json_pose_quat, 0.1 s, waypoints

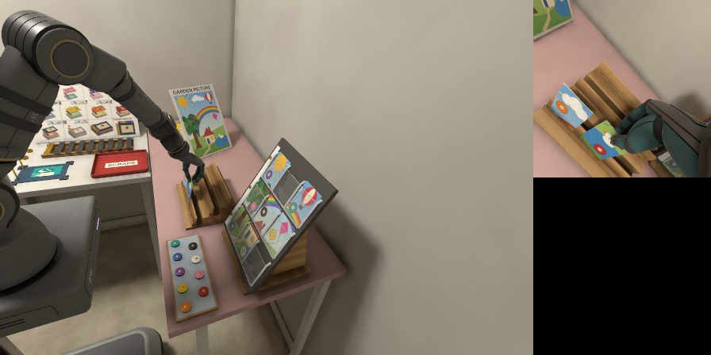R 431 268 108, -18 0 -98, 98 -1 -18, 0, tips 13 35 104, 17 44 105, 4 44 105. Base. Camera 333 -450 611, 39 73 -56, 91 -40 11
{"arm": {"position": [0.431, 0.268, 0.108], "rotation": [0.064, -0.708, -0.701, 0.063], "gripper": 0.000, "thumb": [0.013, 0.035, 0.104], "index": [0.017, 0.044, 0.105], "middle": [0.004, 0.044, 0.105]}, "base": [0.000, 0.000, 0.000]}

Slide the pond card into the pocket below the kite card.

{"arm": {"position": [0.437, 0.263, 0.138], "rotation": [0.061, -0.706, -0.703, 0.062], "gripper": 0.001, "thumb": [0.014, 0.044, 0.101], "index": [0.017, 0.039, 0.103], "middle": [0.004, 0.040, 0.103]}}
